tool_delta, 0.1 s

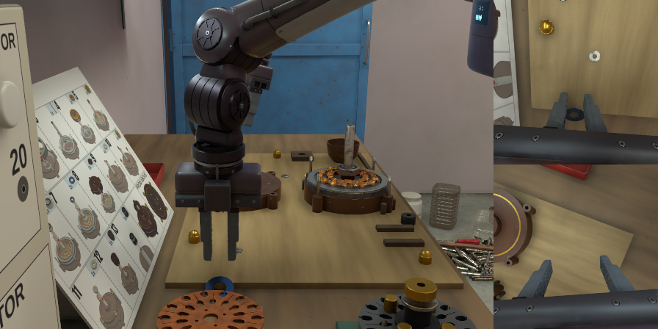R -14 251 1167, -24 96 -11, -42 0 91, 68. L -38 332 676, 0 100 3, 100 1 -1, 22. Base. Camera 1214, 0 29 96, 100 0 0

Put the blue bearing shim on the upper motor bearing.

R501499500 L475501504500506500528 B500500500
